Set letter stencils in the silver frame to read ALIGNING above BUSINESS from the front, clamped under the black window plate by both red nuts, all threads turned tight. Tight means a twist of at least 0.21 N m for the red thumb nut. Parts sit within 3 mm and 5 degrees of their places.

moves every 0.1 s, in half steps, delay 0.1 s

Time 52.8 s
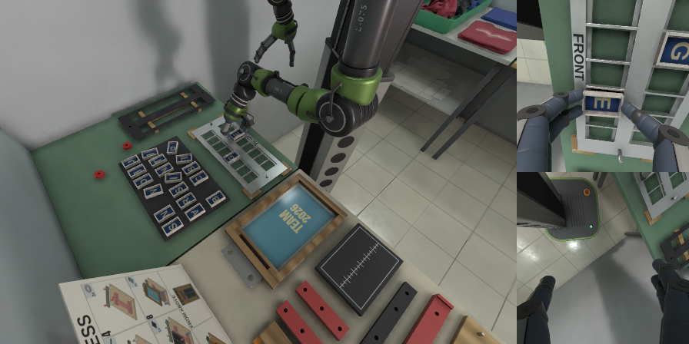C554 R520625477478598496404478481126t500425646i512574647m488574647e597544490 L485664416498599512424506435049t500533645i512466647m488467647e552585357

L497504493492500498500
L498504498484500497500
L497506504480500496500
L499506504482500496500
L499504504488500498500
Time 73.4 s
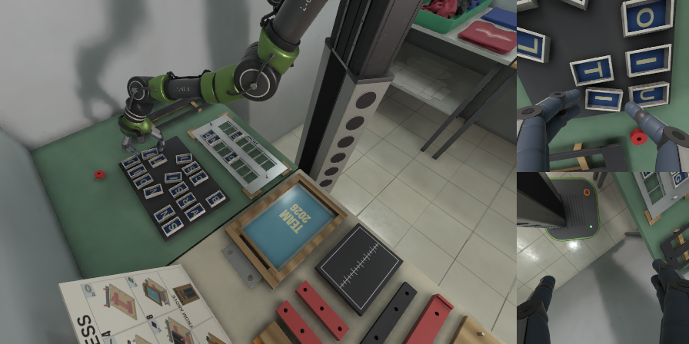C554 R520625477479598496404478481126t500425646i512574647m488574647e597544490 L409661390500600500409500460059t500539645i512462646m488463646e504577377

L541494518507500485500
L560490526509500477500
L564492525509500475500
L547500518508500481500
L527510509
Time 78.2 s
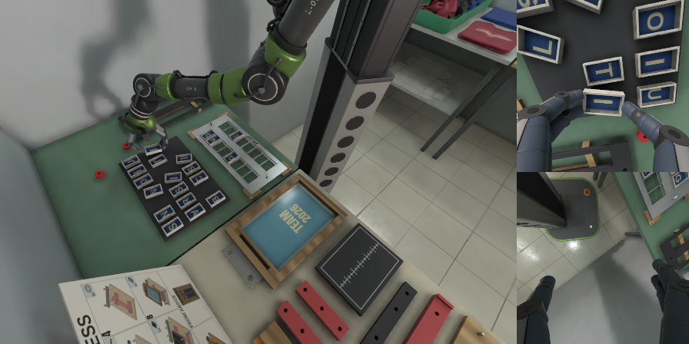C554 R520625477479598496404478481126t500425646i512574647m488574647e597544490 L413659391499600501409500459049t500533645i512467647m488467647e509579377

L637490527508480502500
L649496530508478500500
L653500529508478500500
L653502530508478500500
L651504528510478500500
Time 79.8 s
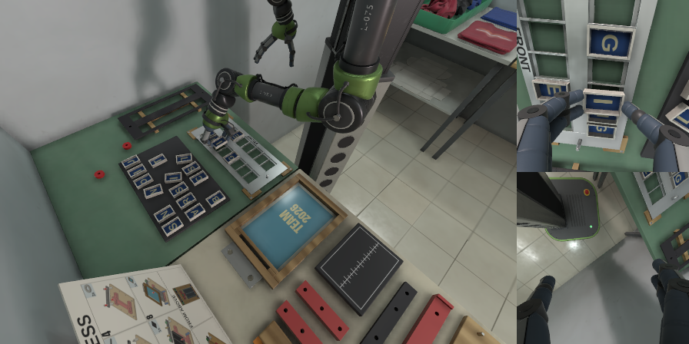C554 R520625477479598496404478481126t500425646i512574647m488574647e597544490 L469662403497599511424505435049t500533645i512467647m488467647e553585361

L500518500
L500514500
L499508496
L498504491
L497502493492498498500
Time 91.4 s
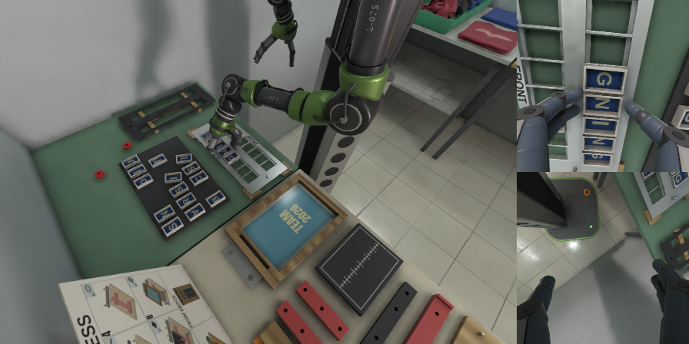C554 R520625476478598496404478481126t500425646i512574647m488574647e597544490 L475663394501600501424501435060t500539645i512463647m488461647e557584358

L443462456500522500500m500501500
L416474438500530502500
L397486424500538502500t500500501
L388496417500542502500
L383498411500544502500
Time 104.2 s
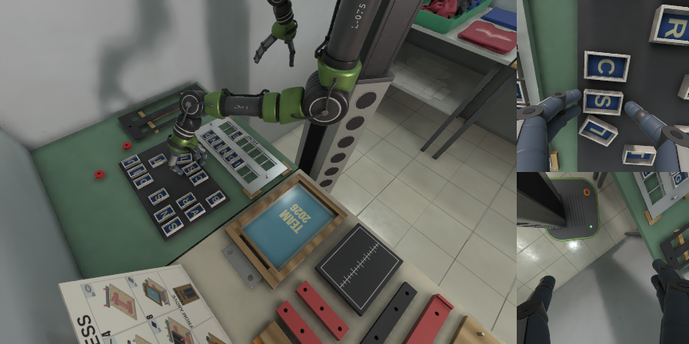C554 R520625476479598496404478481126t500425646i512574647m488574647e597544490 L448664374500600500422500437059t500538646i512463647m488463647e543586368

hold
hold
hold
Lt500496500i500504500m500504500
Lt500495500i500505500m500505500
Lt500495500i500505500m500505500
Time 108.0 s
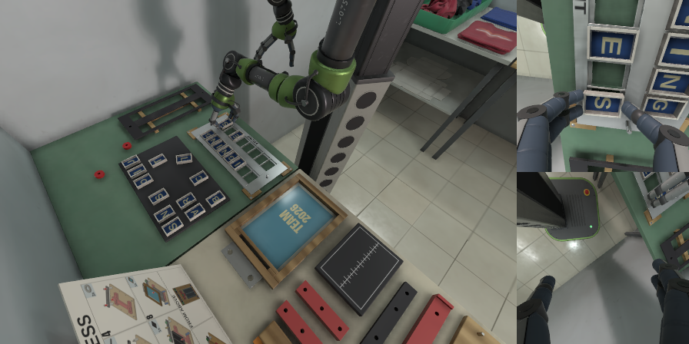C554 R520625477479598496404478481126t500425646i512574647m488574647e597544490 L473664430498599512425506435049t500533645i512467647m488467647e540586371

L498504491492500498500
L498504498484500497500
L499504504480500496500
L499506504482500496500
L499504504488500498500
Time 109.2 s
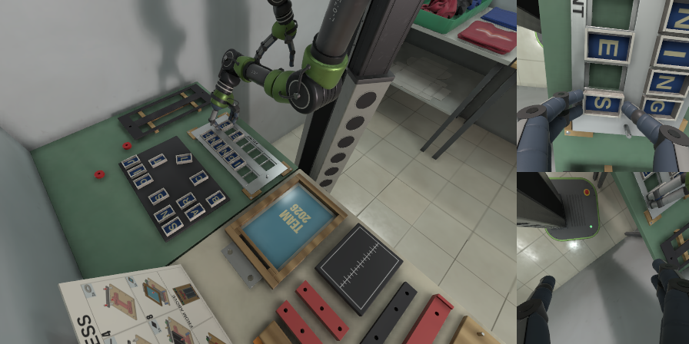C554 R520625477478598495404478481126t500425646i512574647m488574647e597544490 L472665430500600500425500434052t500534645i512466647m488466647e536585376

L500502498t500503500i500497500m500497500
Lt500503500i500497500m500497500
Li500497500m500497500
Lt500502500i500497500m500497500
L500500498t500502500
L500490498i500498500m500498500
L499478494i500498500m500498500
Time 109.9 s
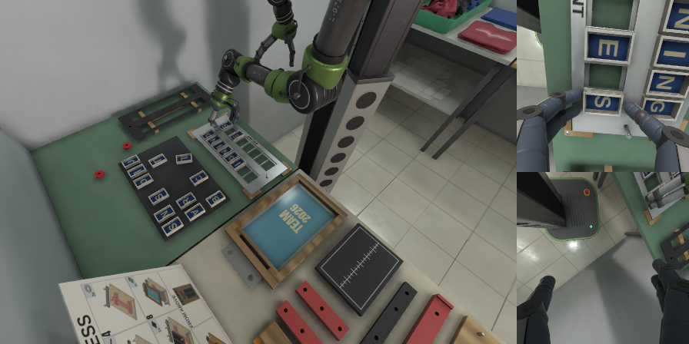C554 R520625477478598496404478481126t500425646i512574647m488574647e597544490 L472665430501600500425501434059t500538645i512462646m488462646e536585376

L492464478i500500501m500501500
L483458454i500501500m500501500
L467466418
L455480387500502500500
L444492360
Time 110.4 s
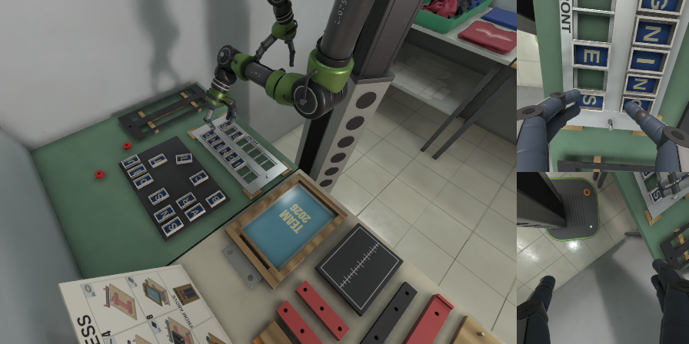C554 R520625477478598495404478481126t500425646i512574647m488574647e597544490 L469658422501600501425501434059t500538645i512462647m488462646e539586372

L439498345
L436500338498502502500
L435500336
L435500336498504502500
L435500336
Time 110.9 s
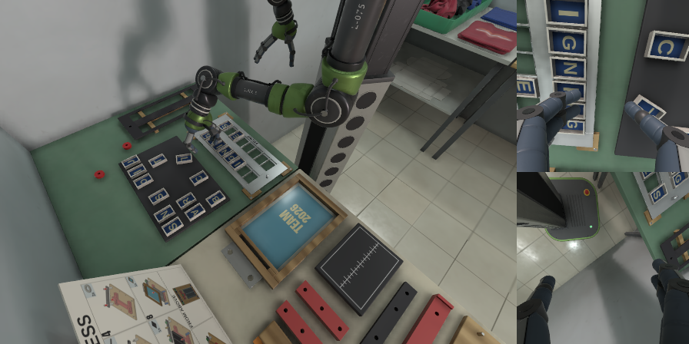C554 R520625476478598496404478481126t500425646i512574647m488574647e597544490 L457658390501600501424502435059t500538645i512462646m488462646e546586366

L437500336
L438502343497502504500
L446508363
L457514389
L472518427
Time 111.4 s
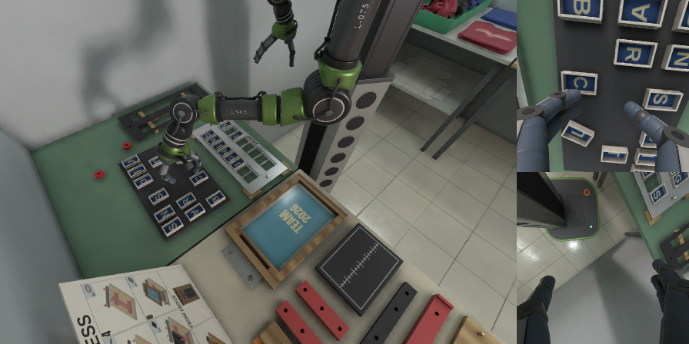C554 R520625476478598496404478481126t500425646i512574647m488574647e597544490 L444659357501600501423501437059t500538645i512462646m488462646e541586368

L483516460
hold
L497504495
hold
hold
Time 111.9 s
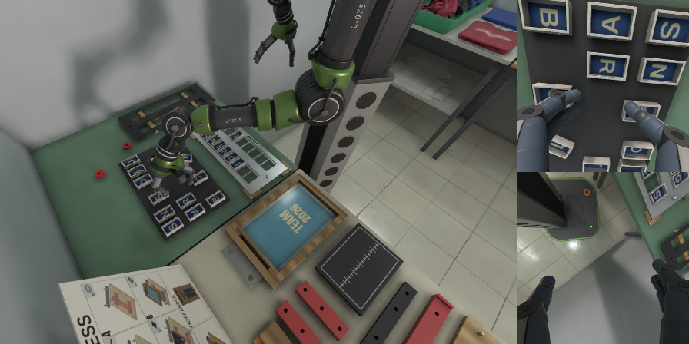C554 R520625476479598496404478481126t500425646i512574647m488574647e597544490 L441661352500600500423500437059t500538645i512462646m488462646e539586368

hold
L480500490
L457498481
L433498470
L421498466
L433500470
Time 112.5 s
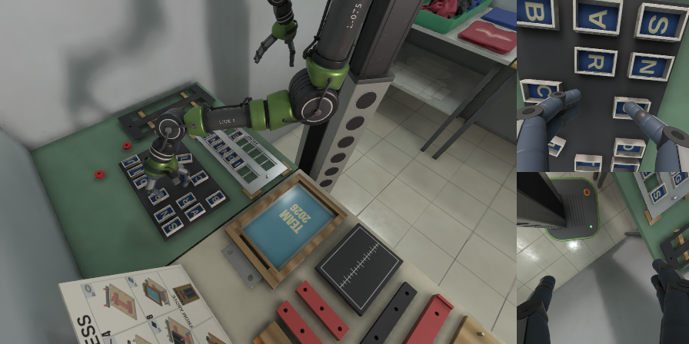C554 R520625476478598496404478481126t500425646i512574647m488574647e597544490 L435661349500600500423500437059t500538645i512462646m488462646e530585367

L453500478
hold
hold
hold
hold
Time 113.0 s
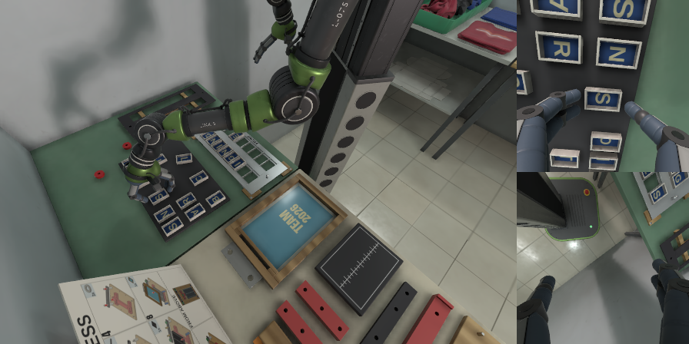C554 R520625476479598496404478481126t500425646i512574647m488574647e597544490 L427661346501600500423500437059t500538645i512462646m488462646e523584366

hold
L500500500
L500504500
L500514500502498500500
L502520500
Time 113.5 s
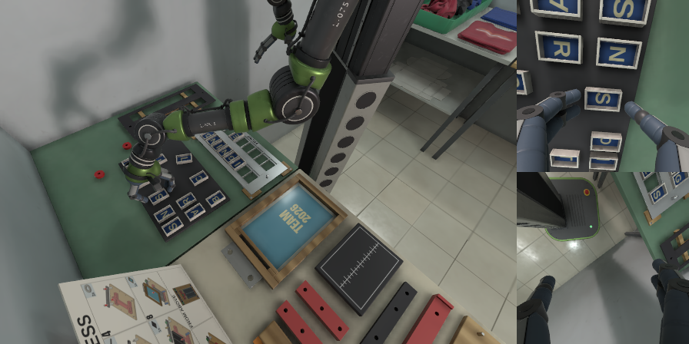C554 R520625476479598496404478481126t500425646i512574647m488574647e597544490 L427662346500600500423500437059t500538645i512462646m488462646e523584366

L502520498
hold
L500506500
hold
hold
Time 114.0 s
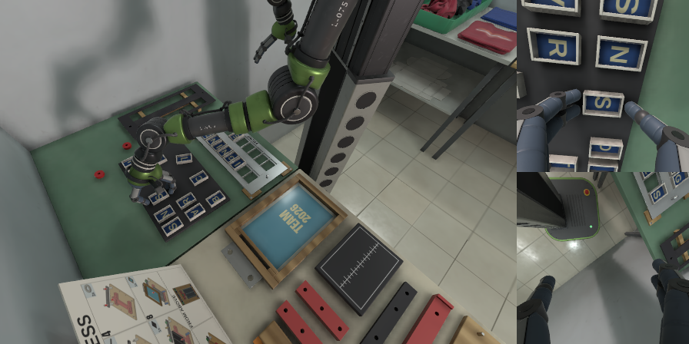C554 R520625476479598496404478481126t500425646i512574647m488574647e597544490 L427665346500600501423501436059t500538645i512462646m488462646e522584366

hold
Lt500496500i500504500m500504500
Lt500495500i500505500m500505500
Li500505500m500505500
Lt500495500i500505500m500505500
Lt500499500i500501500m500501500
Lt500494499i500504499m500504499
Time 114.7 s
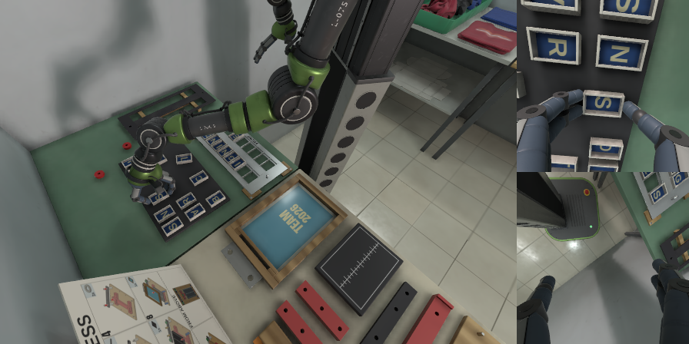C554 R520625476479598496404478481126t500425646i512574647m488574647e597544490 L427665346500600501423500436051t500534645i512467646m488467646e522584366

Lt500489498i500508499m500508499
Lt500486497i500510498m500510498
L500498500
L500486500t500487497i500511498m500511498
L504474503
L511460515
L524456533
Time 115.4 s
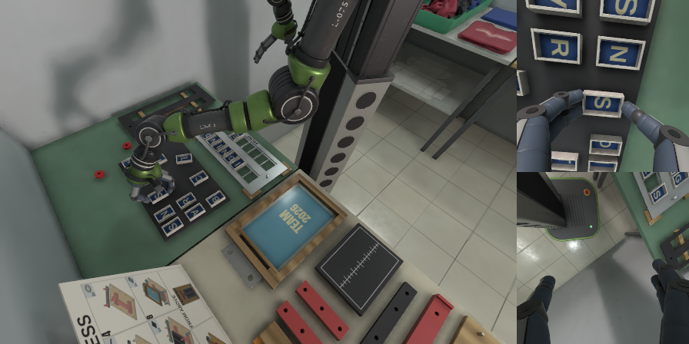C554 R520625476479598496404478481126t500425646i512574647m488574647e597544490 L427662346500600501423500436049t500533645i512467646m488467646e523584366

L544464564502500500500
L563478592504500501500
L582492618506500501500
L593498635506498501500
L600500644508498502500
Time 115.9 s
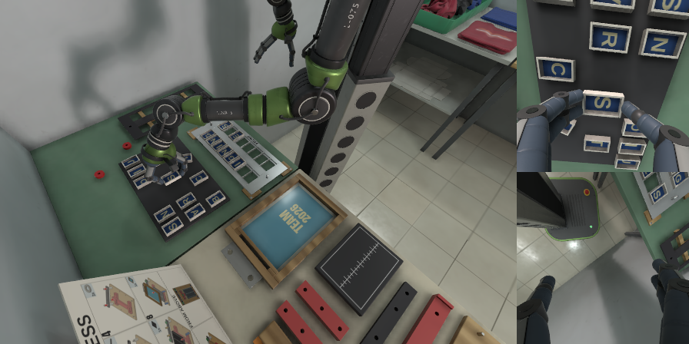C554 R520625476479598496404478481126t500425646i512574647m488574647e597544490 L439657365499600503423501436049t500533645i512467646m488467646e538586368

L601500649508498502500
L601500649508500500500
L601500649508500500500
L601500649510500500500
L599500648510498500500
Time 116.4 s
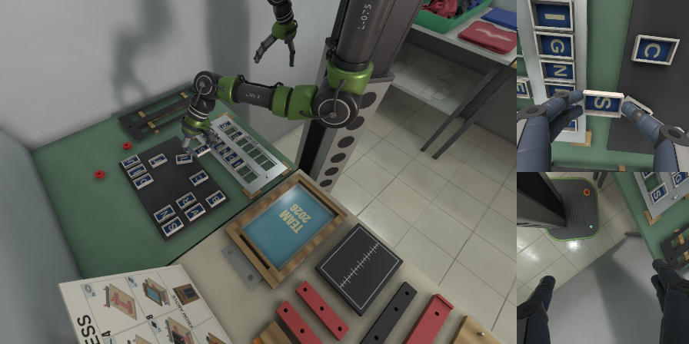C554 R520625477479598496404478481126t500425646i512574647m488574647e597544490 L458657392498600506424502435049t500533645i512467646m488467646e549585365

L596504642508498500500
L588506632508498500500
L573514606
L553522580506500499500
L531526549
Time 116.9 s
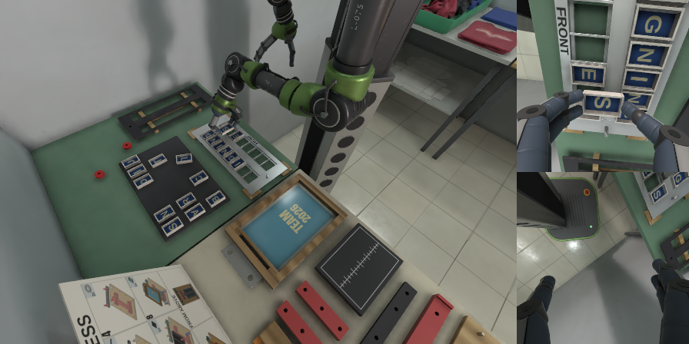C554 R520625477478598496404478481126t500425646i512574647m488574647e597544490 L476658418496599511424504435049t500533645i512467646m488467646e549585361

L515524525
L504516509
hold
hold
hold
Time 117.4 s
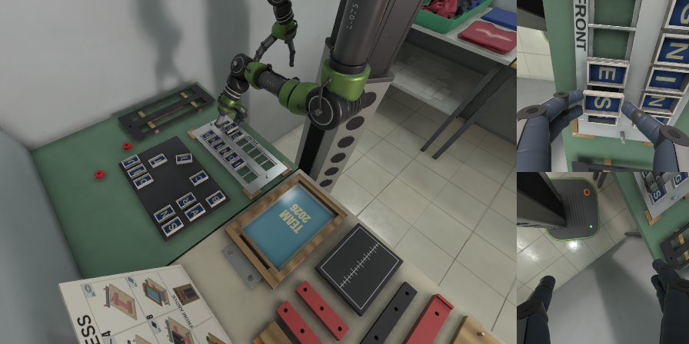C554 R520625477478598496404478481126t500425646i512574647m488574647e597544490 L479662423497599512424506435049t500533645i512467646m488467646e547585363

hold
L500508500500500498500
L500514500
L500516500
L498512498
L499508494
L498504491
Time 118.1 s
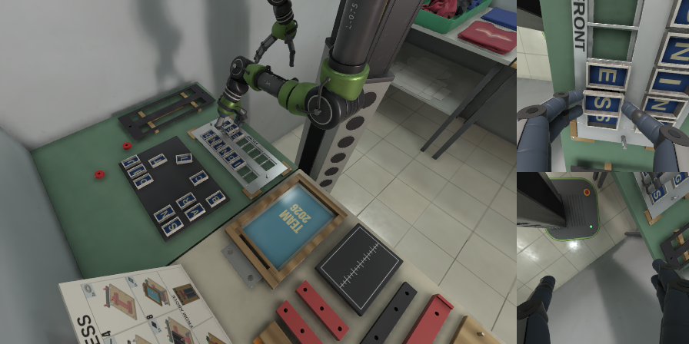C554 R520625477478598496404478481126t500425646i512574647m488574647e597544490 L479664423498599512424506435049t500533645i512467646m488467646e546586363

L499504494492498498500
L498504498485498495500
L499506504481500494500
L499506504483500495500
hold
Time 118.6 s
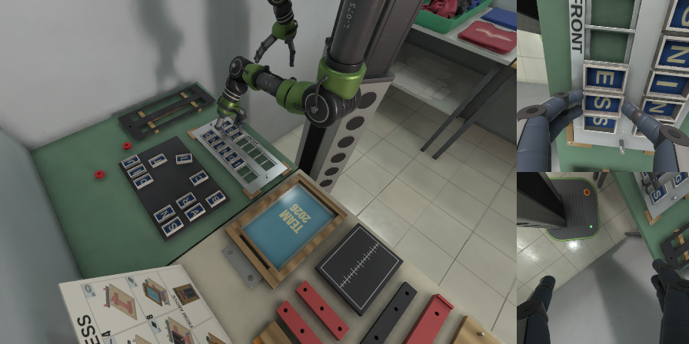C554 R520625477478598496404478481126t500425646i512574647m488574647e597544490 L478665422500600505425503434049t500533645i512467646m488467646e543586367

L500504502494500499500
hold
L500502500
hold
hold
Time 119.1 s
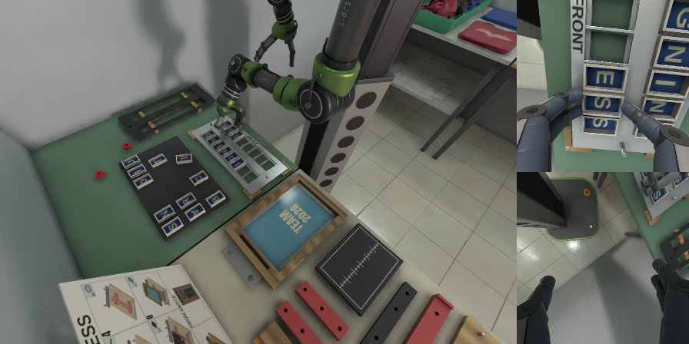C554 R520625477478598496404478481126t500425646i512574647m488574647e597544490 L478665423500600501425501434049t500533645i512467646m488467646e542586368

Lt500494499i500506499m500506499
Lt500501500i500501500m500501500
Lt500501500i500498500m500498500
Lt500502500i500497500m500497500
Lt500503500i500497500m500497500
Li500497500
Lm500498500
hold
L500496498i500498500m500498500
L500484498
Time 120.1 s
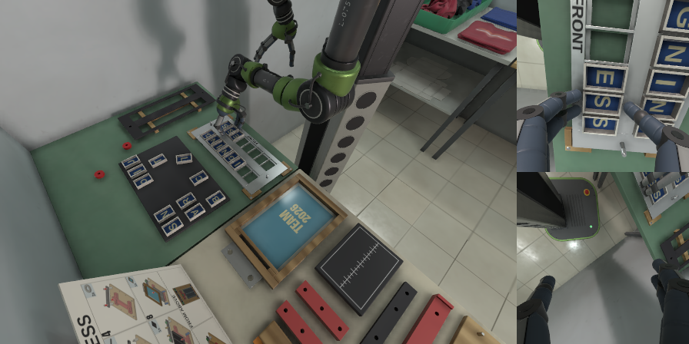C554 R520625477478598496404478481126t500425646i512574647m488574647e597544490 L478665423500600501425501434057t500537645i512463646m488463646e542586368

L494470489t500501500m500500501
L485458471i500500501m500501500
L471462439t500501501m500501500
L458474406500502500500i500501500
L441488374
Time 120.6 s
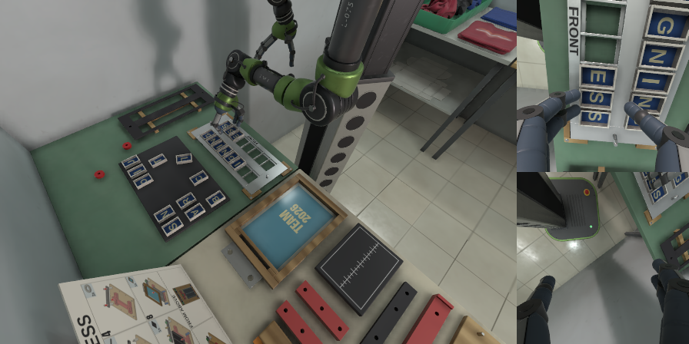C554 R520625477478598495404478481126t500425646i512574647m488574647e597544490 L476659417501600501425501434059t500538645i512462647m488463647e546586365

L430496351
L423498336
L420498329498502502500
L418500327
L418500327
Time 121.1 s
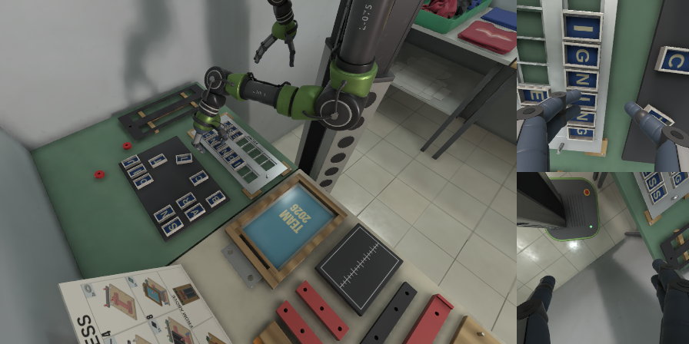C554 R520625476478598496404478481126t500425646i512574647m488574647e597544490 L463658390501600502424503435059t500538646i512463647m488463647e551585364

L418500327497502504500
L418500327
L420500329
L421502333496502501500
L430506349496502501500
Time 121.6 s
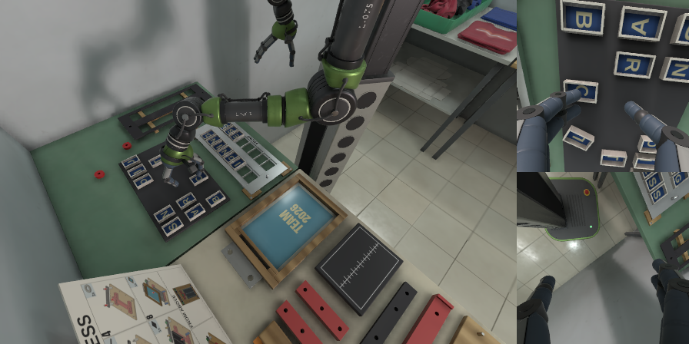C554 R520625477478598495404478481126t500425646i512574647m488574647e597544490 L446658356501600502423502436059t500538646i512463647m488463647e544586368

L443510376
L460514413
L476516448
L489512475
hold
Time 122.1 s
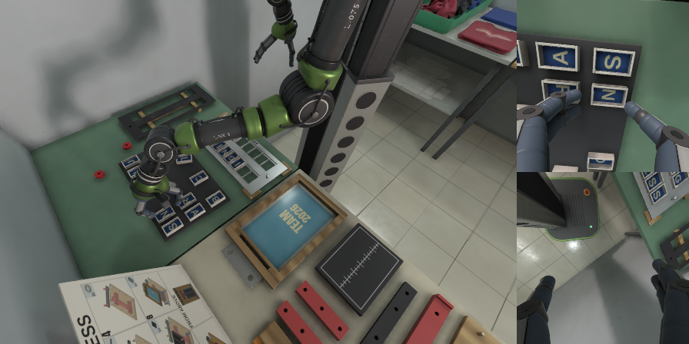C554 R520625476479598496404478481126t500425646i512574647m488574647e597544490 L435660332501600501423501437059t500538646i512463647m488463647e530585365

hold
hold
hold
L500500500
L500502500
L500510498
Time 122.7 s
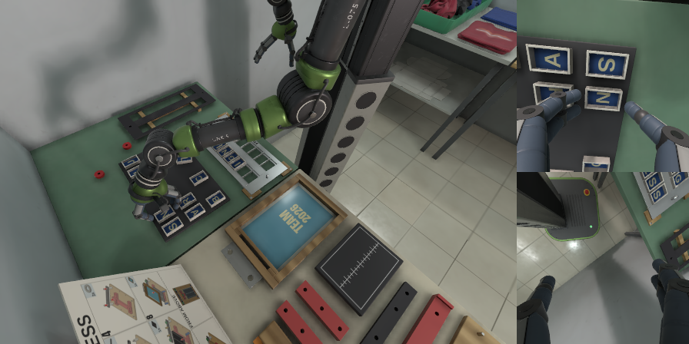C554 R520625476479598496404478481126t500425646i512574647m488574647e597544490 L435661331500600500423500437059t500538646i512463647m488463647e529585364

L500516498500502502500
L500520498
L502516498
L500510498
hold
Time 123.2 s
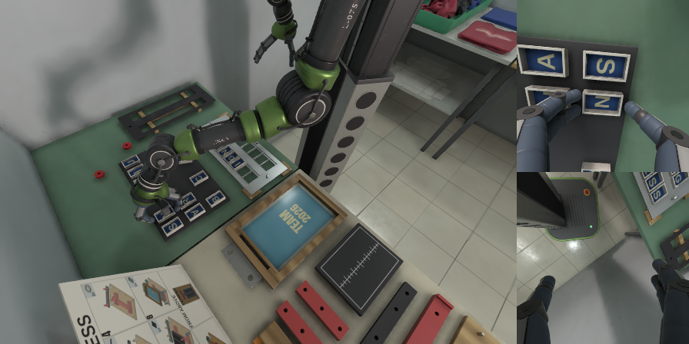C554 R520625476479598496404478481126t500425646i512574647m488574647e597544490 L435665330500600500422500437059t500538646i512463647m488463647e528585364

hold
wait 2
Lt500495500i500505500m500505500
hold
Lt500495500i500505500m500505500
Lt500499500i500501500m500501500
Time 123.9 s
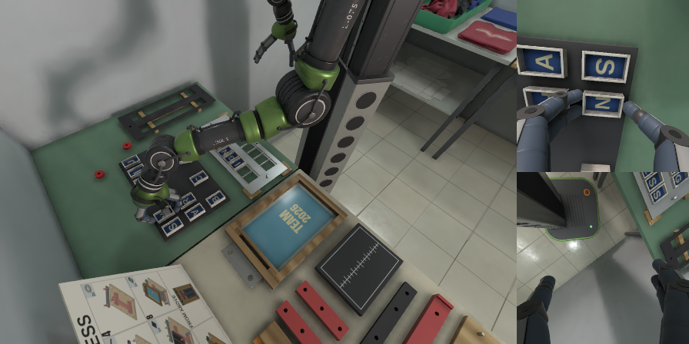C554 R520625476479598496404478481126t500425646i512574647m488574647e597544490 L435665330500600500422500437053t500535646i512466647m488466647e528585364

Lt500495499i500503499m500503499
Lt500490498i500507499m500507499
Lt500486497i500510498m500511498
Li500510498
L502492500t500487497i500511498m500511498
L502480502
L506466509
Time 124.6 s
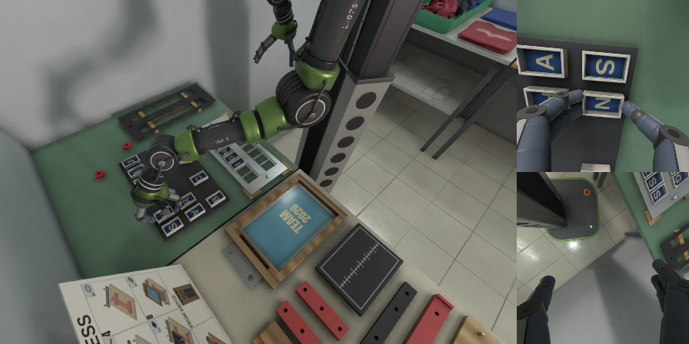C554 R520625476479598496404478481126t500425646i512574647m488574647e597544490 L435664330500600500422500437049t500533645i512467646m488467646e528585364

L516456524
L535460548502500500500
L558472579504498501500
L579486607506498501500
L596494631506498501500
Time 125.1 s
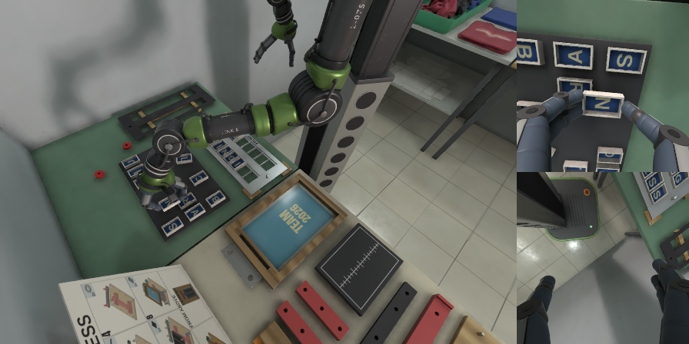C554 R520625476479598496404478481126t500425646i512574647m488574647e597544490 L441657339499600501423500437049t500533645i512467646m488467646e536586367

L606498645506500499500
L609500650508500502500
L608500652508500502500
L610500652508498502500
L610500652508498500500
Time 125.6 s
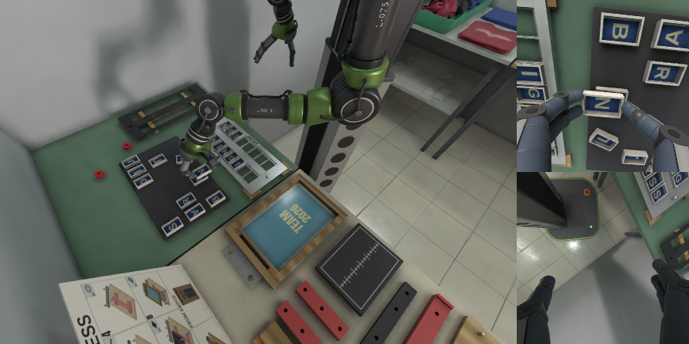C554 R520625477478598496404478481126t500425646i512574647m488574647e597544490 L464657372498600505423501436049t500533645i512467646m488467646e562584365

L608502652508498500500
L605504647510500500500
L599504640
L586510619508500500500
L569518595
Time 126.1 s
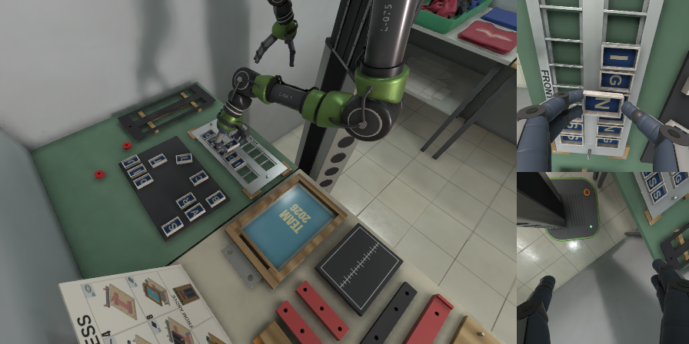C554 R520625476478598496404478481126t500425646i512574647m488574647e597544490 L483657398496600509423503436049t500533645i512467646m488467646e564582352

L546526564
L525526538
L509522518
L503512507
L500506502502500498500
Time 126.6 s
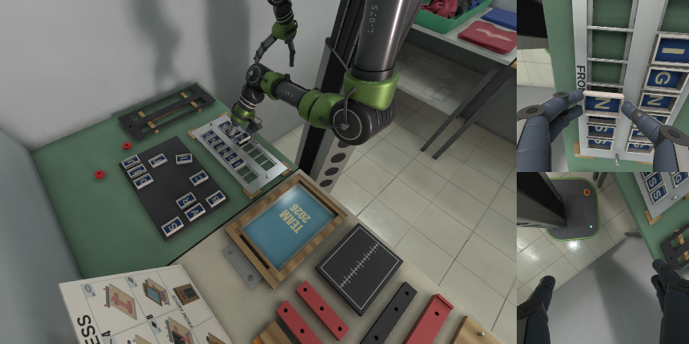C554 R520625477478598496404478481126t500425646i512574647m488574647e597544490 L491661409496599511423504436049t500533645i512467646m488467646e557582349

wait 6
L498500500
hold
hold
hold
L500506500500498500500
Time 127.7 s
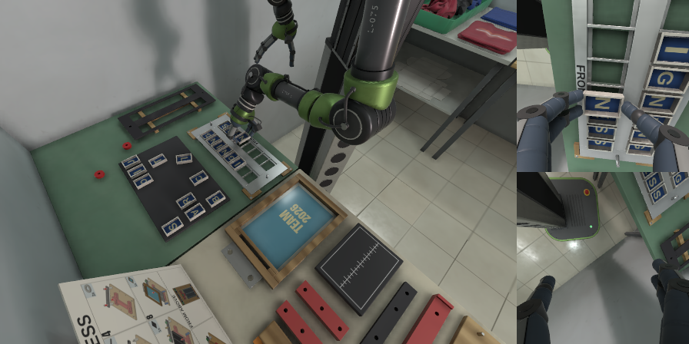C554 R520625476478598496404478481126t500425646i512574647m488574647e597544490 L491662409497599512424505436049t500533645i512467646m488467646e558582349

L500514498500496500500
L500516498
L500512498
L499508496
L498504491
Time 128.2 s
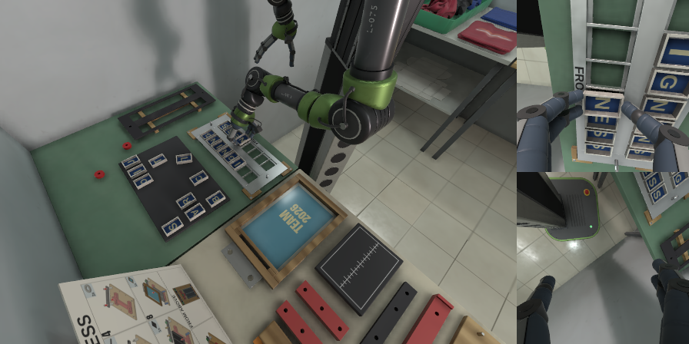C554 R520625476478598496404478481126t500425646i512574647m488574647e597544490 L491664409497599512425505435049t500533645i512467646m488467646e557583349

L497504493493500496500
L498504500485500495500
L497506504481500494500
L497506505482500496500
L497504504488500498500
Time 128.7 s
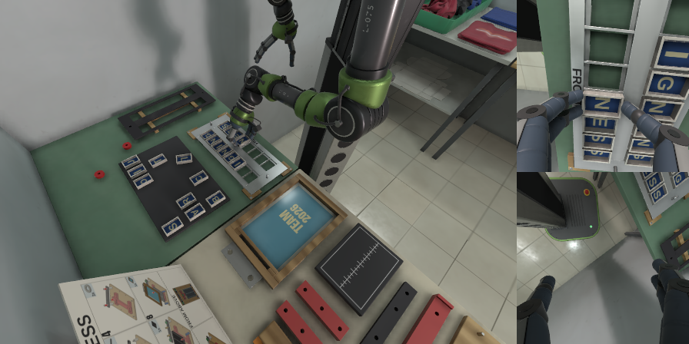C554 R520625477478598496404478481126t500425646i512574647m488574647e597544490 L491665408499600504425502434049t500532645i512467646m488467646e555583352

hold
hold
hold
L500500500
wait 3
Lt500490498i500510498m500510498
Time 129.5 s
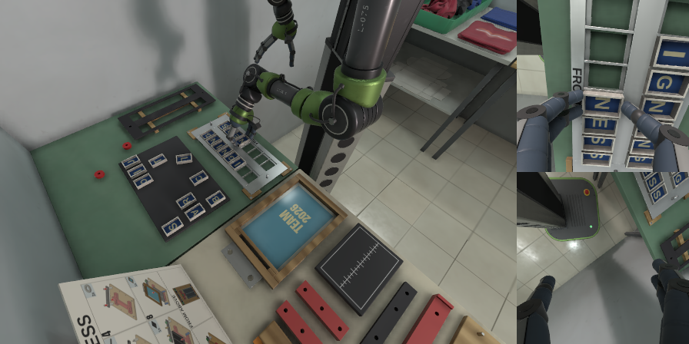C554 R520625476478598496404478481126t500425646i512574647m488574647e597544490 L491665409500600501425500434050t500533645i512467646m488467646e553584354

Lt500496499i500504499m500504499
Lt500501500i500499500m500499500
Lt500502500i500498500m500498500
Lt500503500i500497500m500497500
Li500497500m500497500
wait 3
L498492500
L496480497
